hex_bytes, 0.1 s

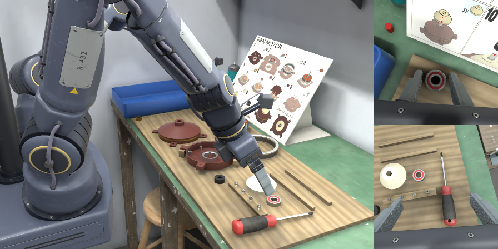R 143 433 712, 45 88 14, 30 0 -96, 110. L 120 534 1386, 38 86 34, 66 0 -75, 43. Base. Camera 568, 0 41 91, 100 0 0

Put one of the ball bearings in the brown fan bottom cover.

800800800800800800000803809801800800800F8A800800800
